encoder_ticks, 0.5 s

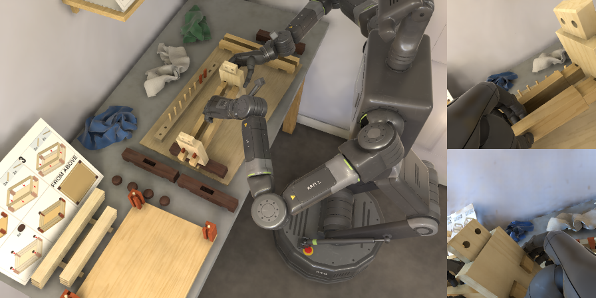R joints 70 61 -89 123 0 -28 151, 485 -90 184, 24 89 -39, 97 -25 2, 74, tips 14 1 125, 21 91 126, 4 91 125, -13 91 122, -27 90 109. L joints 61 37 -60 117 37 -73 60, 500 59 167, 14 -24 -96, -96 21 -19, 15, tips 15 -32 124, 21 -61 126, 4 -62 125, -12 -62 121, -27 -57 108. Torso joints 291. Base. Camera 245 868 1223, 16 -53 -83, -97 -25 -3
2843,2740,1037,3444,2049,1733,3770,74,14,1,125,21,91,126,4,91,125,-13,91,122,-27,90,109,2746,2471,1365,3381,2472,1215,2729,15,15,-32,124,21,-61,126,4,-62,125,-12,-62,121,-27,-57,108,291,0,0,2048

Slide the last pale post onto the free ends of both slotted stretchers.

2837,2712,1042,3437,2046,1713,3768,60,17,30,124,21,77,126,4,83,124,-13,87,122,-27,90,109,2746,2470,1365,3381,2471,1214,2730,0,17,-55,116,20,-48,121,4,-55,122,-12,-58,120,-27,-57,109,291,0,0,2048
